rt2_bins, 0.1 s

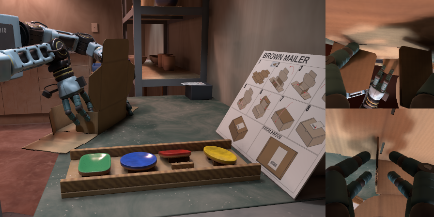R 437 -5 58, 37 7 -93, -19 98 0, 27, tips 19 -21 131, 19 21 131, -19 21 131, -19 -22 131. L 405 229 26, -9 -81 -59, 100 -4 -9, 112, tips 19 95 113, 19 -39 133, -19 -94 113, -19 96 111. Base. Camera 909 -804 306, -25 94 -24, 97 26 0

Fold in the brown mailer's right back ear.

0 126 127 132 128 128 128 183 128 123 128 128 132 128 128 132 128 128 123 128 128 128 128 129 128 128 22 128 128 128 128 128 128 128 128 128 128 128 128 128 128 128
